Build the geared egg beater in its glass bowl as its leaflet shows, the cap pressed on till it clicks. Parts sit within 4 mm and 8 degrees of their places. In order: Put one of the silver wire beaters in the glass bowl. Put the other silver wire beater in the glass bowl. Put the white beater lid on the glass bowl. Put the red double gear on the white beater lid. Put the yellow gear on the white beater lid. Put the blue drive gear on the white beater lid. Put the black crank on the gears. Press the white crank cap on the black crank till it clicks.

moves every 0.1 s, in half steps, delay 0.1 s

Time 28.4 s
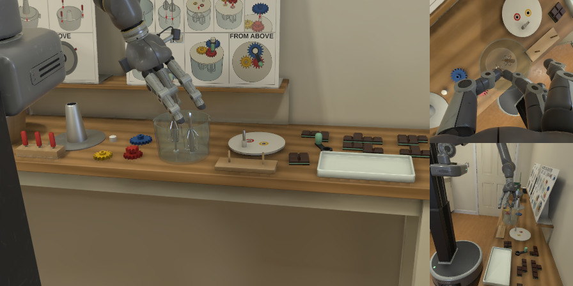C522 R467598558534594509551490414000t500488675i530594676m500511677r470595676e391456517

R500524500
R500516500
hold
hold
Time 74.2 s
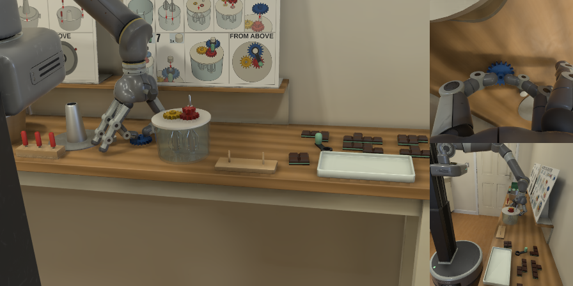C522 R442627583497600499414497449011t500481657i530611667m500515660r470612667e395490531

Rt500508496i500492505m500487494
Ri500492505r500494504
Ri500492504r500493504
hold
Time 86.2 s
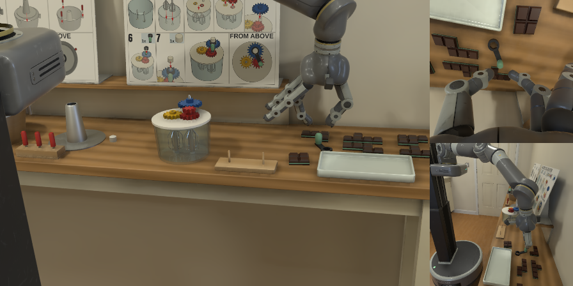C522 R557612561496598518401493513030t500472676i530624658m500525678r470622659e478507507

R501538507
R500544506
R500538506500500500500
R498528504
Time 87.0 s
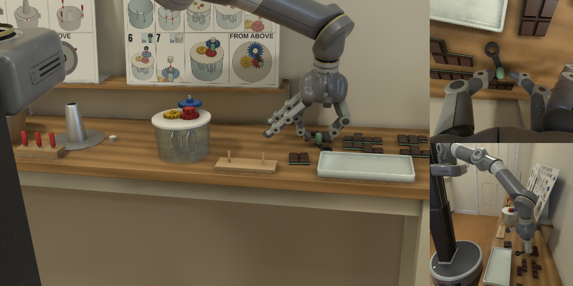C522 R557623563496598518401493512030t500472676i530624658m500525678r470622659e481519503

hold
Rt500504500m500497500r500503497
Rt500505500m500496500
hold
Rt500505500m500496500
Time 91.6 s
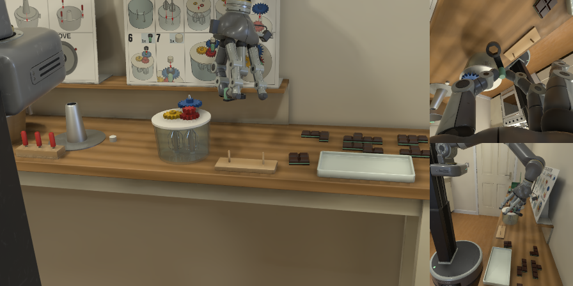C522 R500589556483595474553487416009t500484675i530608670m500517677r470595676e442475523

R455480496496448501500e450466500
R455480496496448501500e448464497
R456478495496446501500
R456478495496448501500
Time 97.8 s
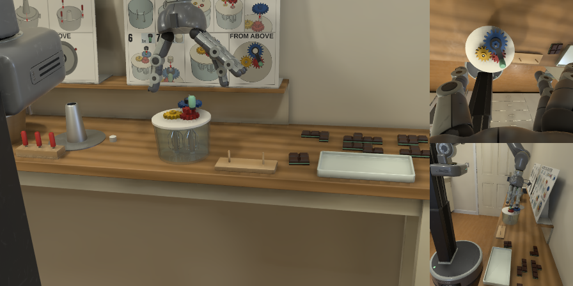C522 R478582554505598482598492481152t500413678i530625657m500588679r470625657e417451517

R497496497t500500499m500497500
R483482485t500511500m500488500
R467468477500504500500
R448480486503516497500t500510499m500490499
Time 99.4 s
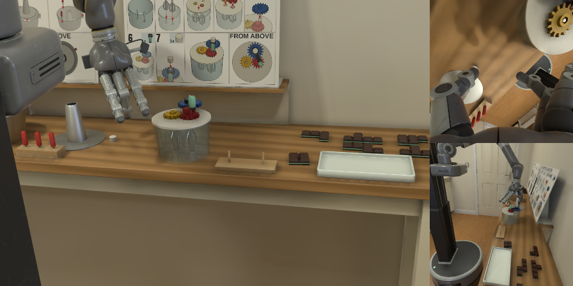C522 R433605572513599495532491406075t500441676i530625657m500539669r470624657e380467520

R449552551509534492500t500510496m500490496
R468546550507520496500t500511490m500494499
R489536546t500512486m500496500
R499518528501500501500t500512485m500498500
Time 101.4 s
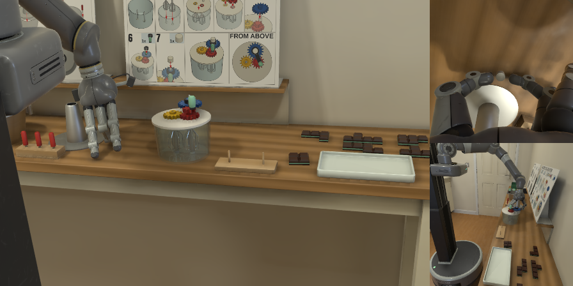C522 R423628586517598498506497400029t500473658i530625657m500525660r470617664e373493525

Rt500504500m500496500r500508493
Rt500505500m500495500
Rm500495500
Rt500504500m500495500
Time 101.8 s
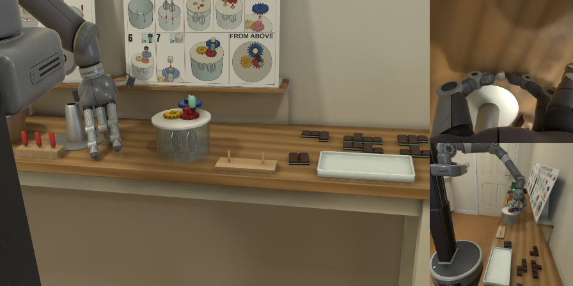C522 R423629586517598498506497400022t500476658i530625657m500521660r470620661e373494525

Rt500503500m500495500
Rt500503500m500495500
Rt500504500m500495500r500504496
Rt500499499m500499499
Rt500502498i500497502m500495497r500503498
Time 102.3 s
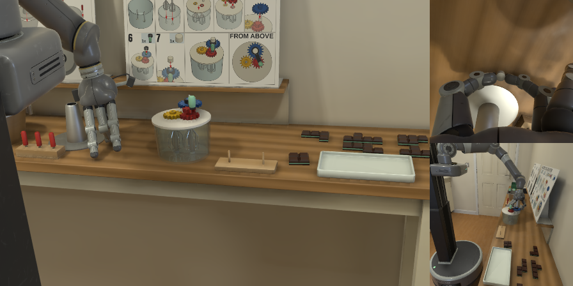C522 R423628586517598498506497400014t500479659i530625657m500516661r470621661e373494525

Ri500495505r500501499
Rt500504498i500493506m500495498r500499500
Ri500494505r500497502
Rt500503499r500494504
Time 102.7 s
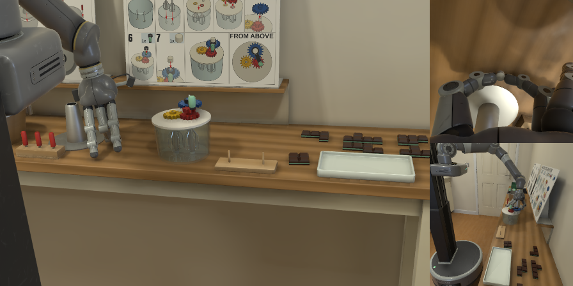C522 R423628586517598498506497400012t500479658i530619662m500515660r470620661e373494525

Ri500497502r500495504
Ri500497502m500495498
R500496500
R499472501i500501500
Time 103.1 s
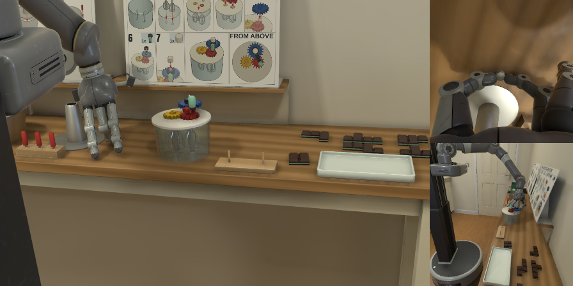C522 R423628586517598498506497400012t500480658i530615665m500515660r470615665e373493525

R497442500t500504498r500501499
R497420500500496500500m500494498
R504416496500492500500i500503498
R529420489500480500500r500500501
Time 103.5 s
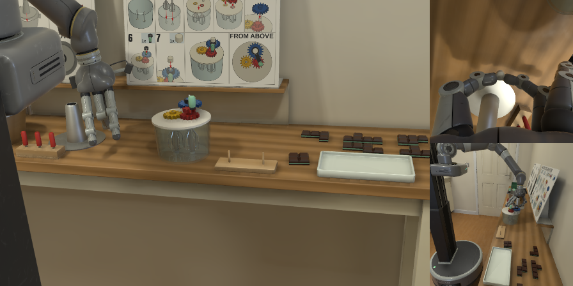C522 R422617586517598498507497400011t500480658i530617664m500515660r470615664e372485523

R550428480499466501500
R567434472497458500500
R576436469499456499500t500505498i500501499m500494497r500502498e553424486
R577436471500454500500e564422483
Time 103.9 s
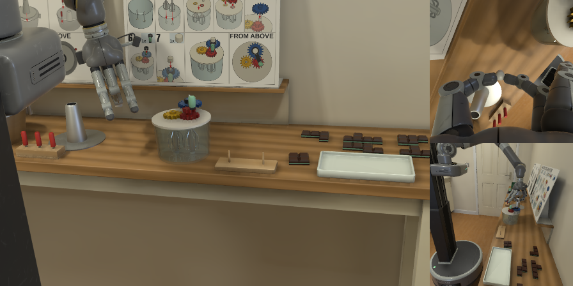C522 R432601582517598502530497405011t500480658i530617663m500514660r470616665e376469520

R579436469499452501500
R580436468497452500500m500492496
R577440468497454500500
R580458468499460501500t500506497m500490495r500504497
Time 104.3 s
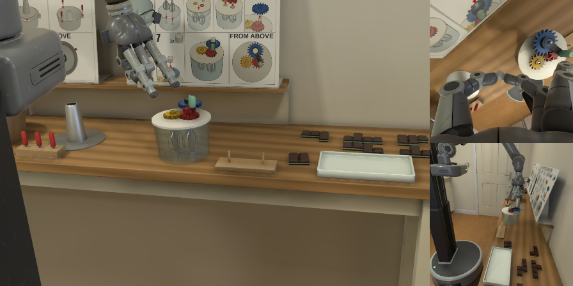C522 R450586576515599508563497422011t500480658i530615665m500514660r470614666e391452515

R586482468500470500500
R583512471500482500500t500508496i500502498m500489494r500503497
R573532478500492500500
R560538482t500509496i500502498m500487494r500500499
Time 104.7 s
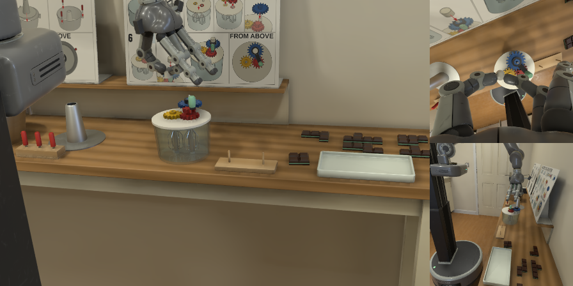C522 R468582569512599511579497439011t500480658i530615665m500514660r470617664e407445512

R547532486500500500500m500487493r500495503
R526518489t500509495i500504497m500486492r500493505
R507504496
Rt500510494i500503497m500484491r500495503
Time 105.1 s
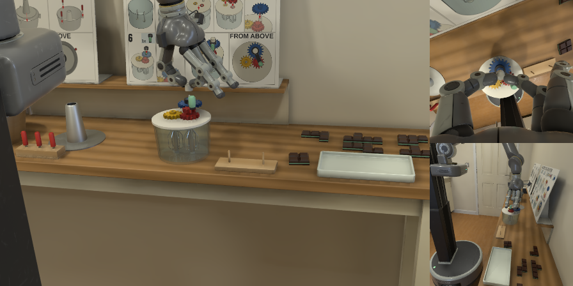C522 R478589565512599511580497440011t500480659i530612667m500514661r470613666e416449515

hold
R500502500t500511494i500501499m500483490r500497502
R500506500
R497508500t500512493m500481489r500498502
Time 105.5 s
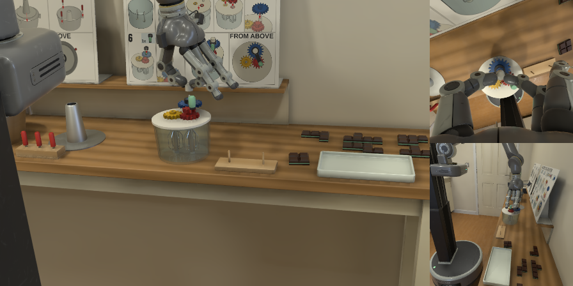C522 R478589565512599511580497440011t500480659i530610669m500514661r470608669e416449515

R497510500501500499500
R500510500t500513492i500503498m500480488r500497501
R501510499
R500510500t500514492m500479487r500498501
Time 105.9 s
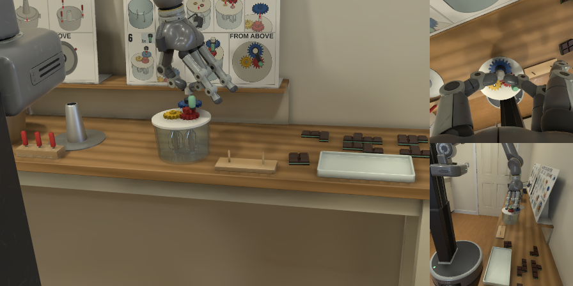C522 R478591565513599511580497440011t500480659i530610669m500514661r470606671e416450516

R500510500
R500510500t500515491i500499500m500478486r500498501
R500510500m500477485r500497502
R500510500
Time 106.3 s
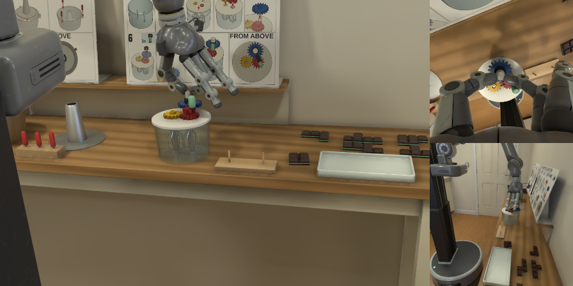C522 R478593565513599511580497440011t500480659i530612667m500514661r470604672e417452517

R500512500t500516490i500494503m500476484r500498501
R500516500i500492505m500475484r500497501
Rt500517489i500492505m500474483
Ri500492504r500498501
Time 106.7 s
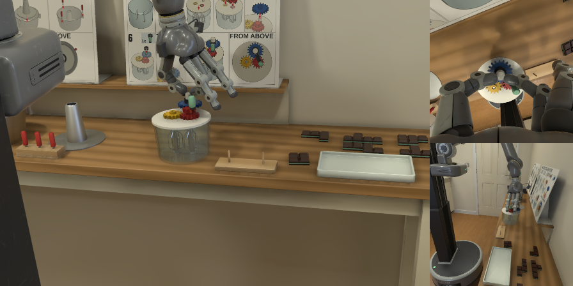C522 R478594565513598512580497440011t500480658i530605671m500515660r470599674e418452517

R500508500
R500502500t500518489i500496502m500472482r500498501
R500496500i500497502m500472481r500497501
R500492500
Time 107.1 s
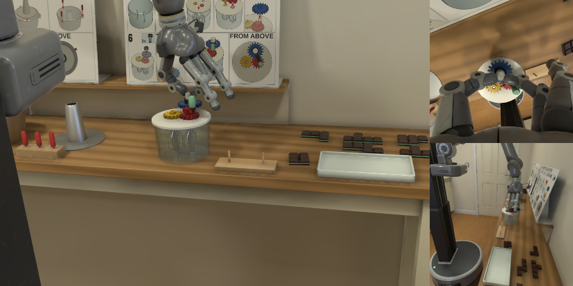C522 R478594565513598512580497440011t500480659i530599674m500515660r470598674e417452517

Rt500519488i500497501r500498501
hold
hold
R500502500t500515491m500478486
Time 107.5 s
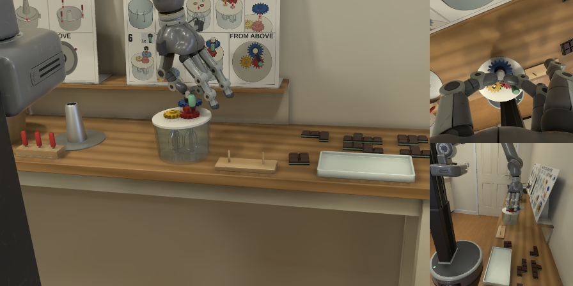C522 R478593565513599512580497440011t500480659i530595676m500514661r470595676e417451517

R500504500t500505497m500492496
R500504500t500499500m500501500
Rt500497500m500502500
Rt500496500m500504500
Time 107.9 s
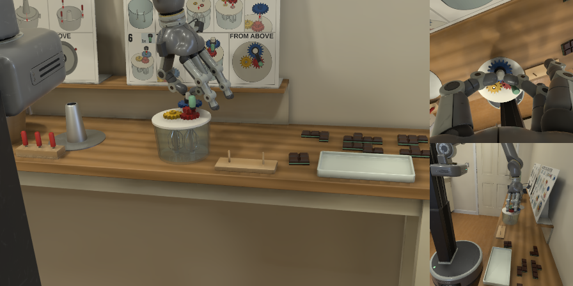C522 R478594565513599512580497440011t500480659i530595676m500514661r470595676e417452517

Rt500495500i500502499m500506500r500502499
Rt500494500i500514493m500508500r500515492
Rt500496499i500517491r500517491
Ri500516490r500516490
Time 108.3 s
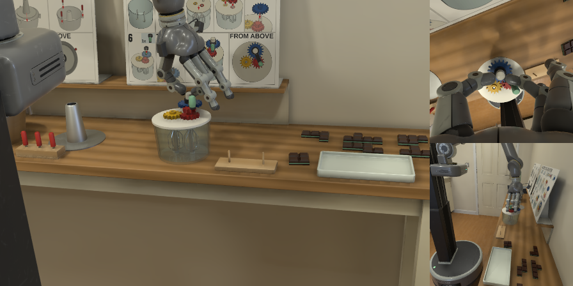C522 R478594565513599512580497440021t500476659i530599674m500520661r470599674e417452517

Ri500516489m500502499r500515490
R500492500t500497500i500513490m500504499r500513490
R500472500t500489501m500512501
R497450497t500486508i500503497m500520514r500503497
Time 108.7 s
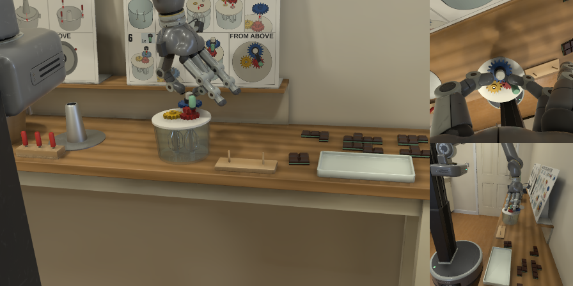C522 R478593565513599512580497440028t500473658i530621660m500525660r470621660e417451517

R495436491501500499500t500481517i500504496m500513514r500505496
R491432481504500499500m500509511
R484432466510500496500t500492509m500504505r500504496
R477432453513498493500i500503497r500501499
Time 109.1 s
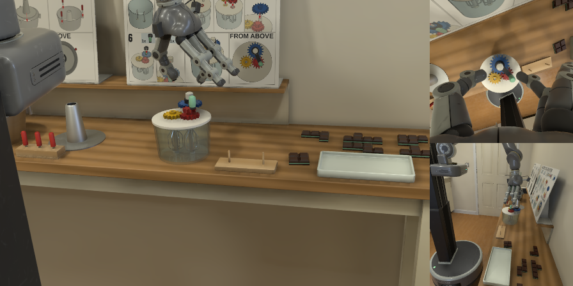C522 R477580564514598514580497440064t500455672i530621660m500542674r470624658e413442510

R474434450514500492500t500499500
R474442453513500493500t500501499
R480456461509500495500i500503497
R488470473507500496500
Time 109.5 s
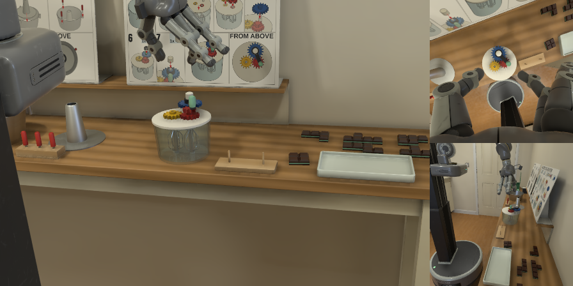C522 R471566553519595524580499440071t500451675i530620661m500546676r470625657e409426492

R493486487i500503497
Ri500503497
Ri500503497
Ri500503497
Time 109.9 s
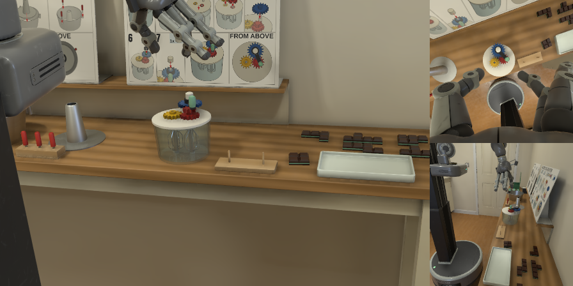C522 R469561549521594528580500440071t500452675i530618663m500546676r470625657e409422485

hold
hold
hold
hold
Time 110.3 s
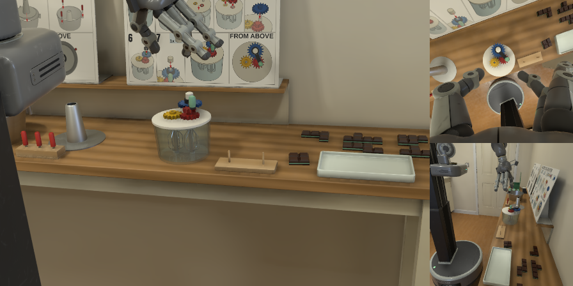C522 R470561550521594527580500440071t500452675i530616665m500546676r470625657e409422485

Ri500506495
hold
hold
Ri500505496
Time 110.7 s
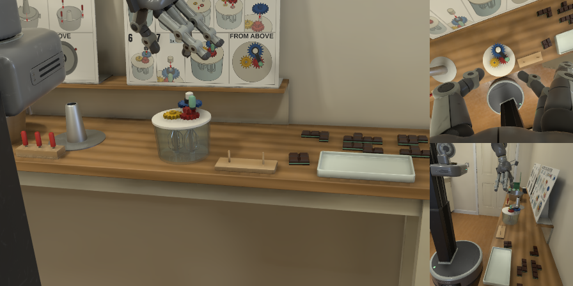C522 R470561550521594527580500440071t500452675i530618663m500546676r470625657e409422485

Ri500505496
Ri500505496
Ri500504496
hold
Ri500503497
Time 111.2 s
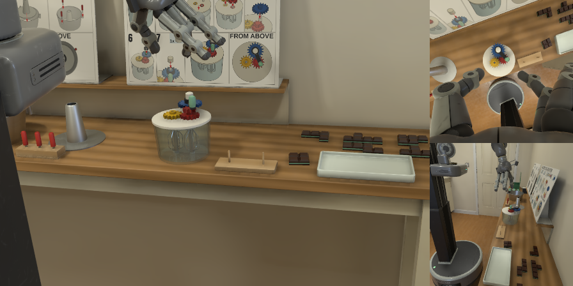C522 R470562550521594527580500440071t500452675i530623659m500546676r470625657e409422485

hold
Ri500503497
Ri500504496
done
